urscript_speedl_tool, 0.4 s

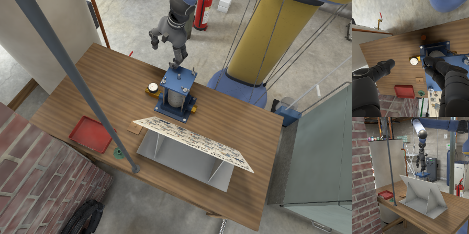R -6 635 565, -18 97 14, 76 23 -60, 75, tips 0 -50 176, 15 44 178, -15 51 178. Base. Camera 900, 5 91 42, 100 -6 0

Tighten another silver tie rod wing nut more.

speedl(in_tool([0.031, 0.002, -0.001, -0.01, 0.19, 0.70]), a=5)
rq_move(120)
set_thumb([0.000, 0.000, 0.000])
set_index([0.000, 0.008, -0.001])
set_middle([0.000, -0.004, -0.002])
set_base([0.000, 0.000, 0.000])
